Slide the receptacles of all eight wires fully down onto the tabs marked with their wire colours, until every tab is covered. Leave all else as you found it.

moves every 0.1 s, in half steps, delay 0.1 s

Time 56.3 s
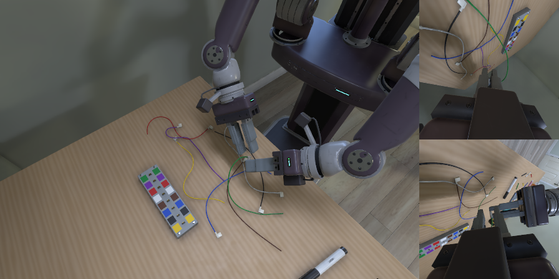C557 R521629323530567432578441477023e536545403 L520631315422558523437429467009e600551339

R505506494 L500498502
R502502496
R502500498
hold
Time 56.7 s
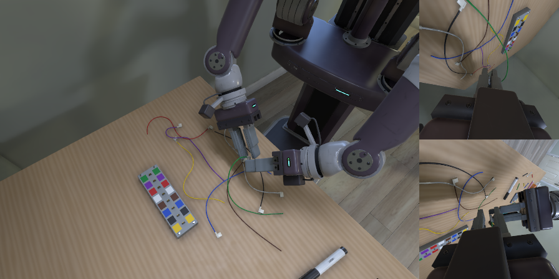C557 R522631321530567432578441477023e535546402 L520631315422558523437429467009e600551339

hold
R502498502500500500477
hold
hold
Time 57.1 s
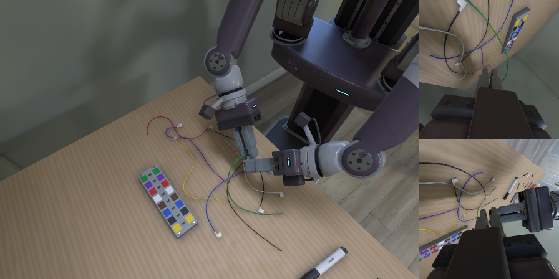C557 R522631321530567432578441477004e536546402 L520631315422558523437429467009e600551339

hold
hold
hold
L502498502500500500510
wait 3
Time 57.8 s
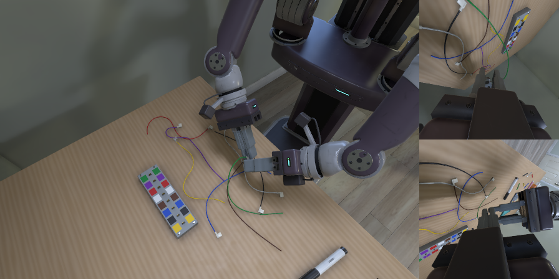C557 R522631321530567432578441477004e536546402 L520631315422558523437429467019e600551339

L509496491500498498500
L524494476503492492500
R492500501497494510500 L531502467508480481500
R476500500494484528500 L525516468511464465500
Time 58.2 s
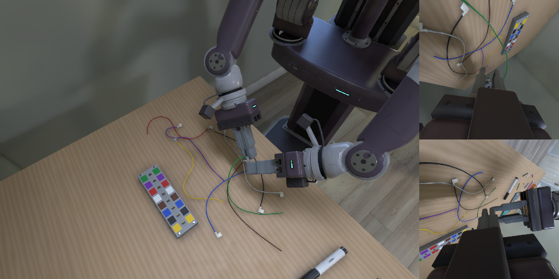C557 R522631321530567432578442477004e535546402 L524631312424561521436433463019e602549339

R458502500492472549500 L516526473512458457500
R440506501494462568500 L512526479512458459500
R430506500497452578500 L510524481507462462500
R424506499501444582500 L510522481505464466500
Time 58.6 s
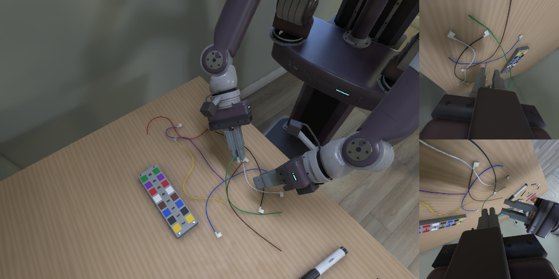C557 R511632321518573434597477501004e534547402 L527636306440580507434456439019e599547341

R422506499505438583500 L510520483505466468500
R420506499511436581500 L509520485503468468500
R420506499515432580500 L510522483501466466500
R420506499519430578500 L510526481501464464500
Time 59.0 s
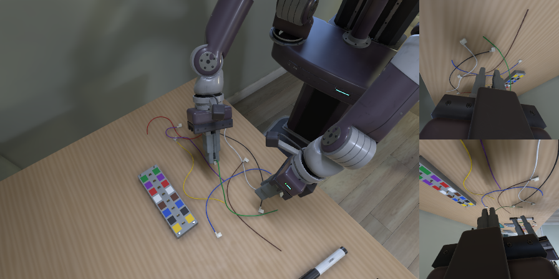C557 R494634321500582443583532546004e531550399 L529641302460592498443473422019e593549341

R420506499524428574500 L512526479499464464500
R422506499528428571500 L512524479497466466500
R422504499532426567500 L510520483497470470500
R424506499537424563500 L509514487496478476500
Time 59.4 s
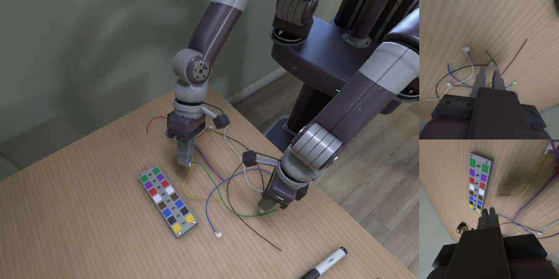C557 R477635320483587454523549584004e527556394 L531646297485599491460486409019e585556339

R424506499541424558500 L507508493497486484500
R428506500544426550500
R436510498542434542500
R450520498533448531500 L502500502
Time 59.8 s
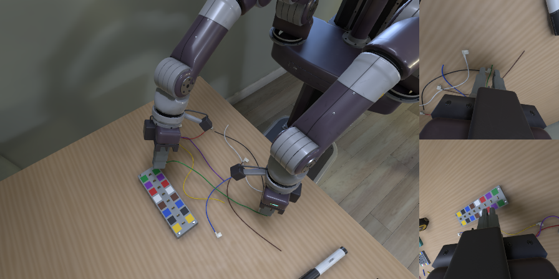C557 R461637320470590467458518589004e521567389 L532648295496599489467488406019e583559339

R466526497522468520500
R484526499511486509500
R496518500
hold
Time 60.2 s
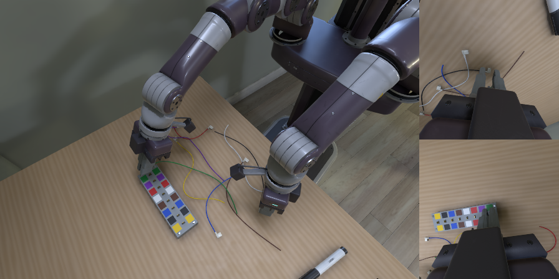C557 R455642319466590474440500580004e519575386 L531648295496599489467488406019e583559339

hold
hold
R504508502
R504514504498500502500
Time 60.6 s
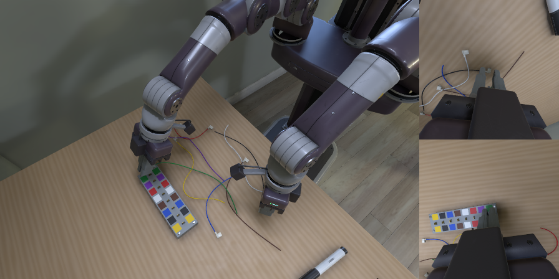C557 R455643319465590474440500580004e519575385 L532648295496599489467488406019e583559339

R504510504
hold
hold
hold
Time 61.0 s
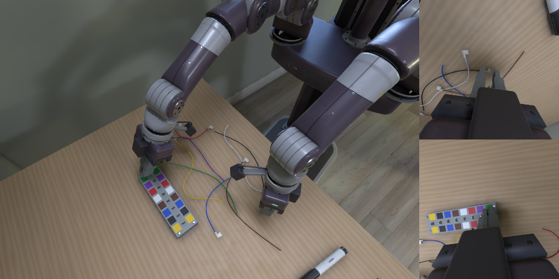C557 R455645319465590473440500580004e519575386 L532648295496599489467488406019e583559339

R502502502
R502504502502498498500
R502506502
R500506500500500500500
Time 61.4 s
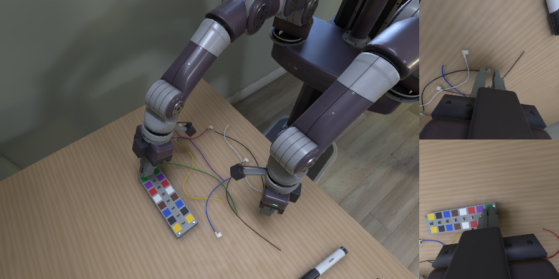C557 R455646319466590474439500579004e518576386 L531648295496599489467488406019e583559339

R500506500
R498504500
R500506502502500498500
R502510502
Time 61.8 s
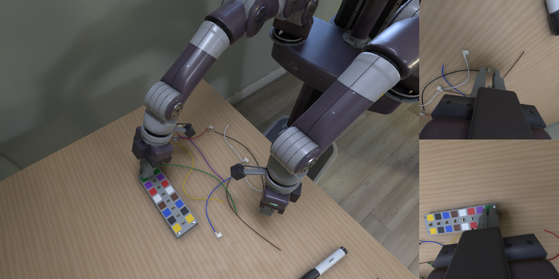C557 R454647319466590474439500579004e518577385 L532648295496599489467488406019e583559339

R502516502
R502520504502500498500
R502520504
hold
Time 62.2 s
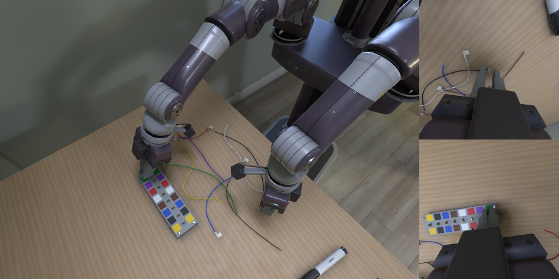C557 R454647319466590474439500579004e518578385 L532648296496599489467488406019e583559339

hold
R502526504
R504534504504500496500
R503538506
R503544506505500494500
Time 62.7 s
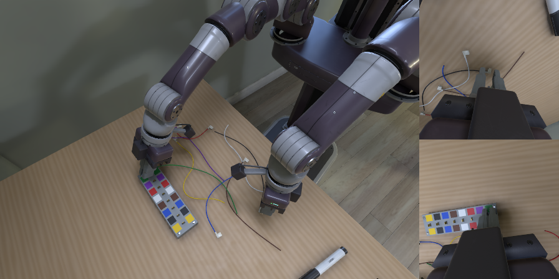C557 R454648319466590474439500579005e517579384 L532648296496599489467488406019e583560339

R503540506
hold
hold
R502514504500500500500
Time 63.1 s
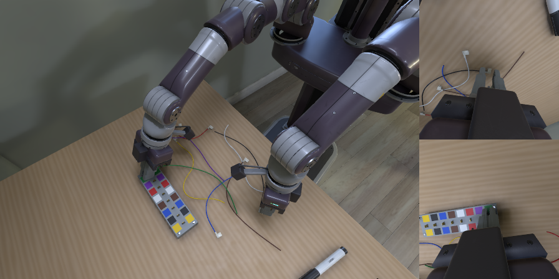C557 R454650319467591475439500579004e517581384 L532648296496599489467488406019e583560339

R500502500498500504500
R500500500498500504500
R500498500
hold
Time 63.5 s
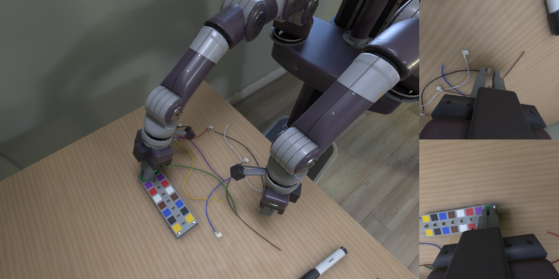C557 R454650319466590474439500579004e518579385 L532648295496599489467488406019e583559339

hold
R502498502500500500500
hold
hold
hold
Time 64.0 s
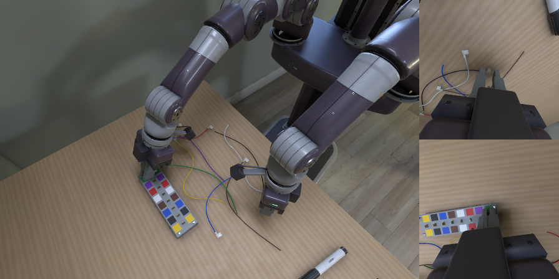C557 R454650319466590474439500579004e518578385 L532648295496599489467488406019e583559339

R502498502500500500510
R502498502500500500507
hold
hold
R502490500
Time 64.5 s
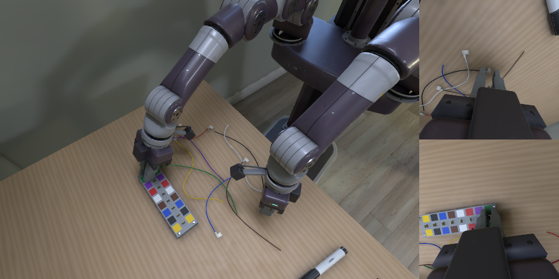C557 R454650319466590474439500579011e518578385 L531648295496599489467488406019e583559339

R500472498498500502500
R500462498
R502476500
hold
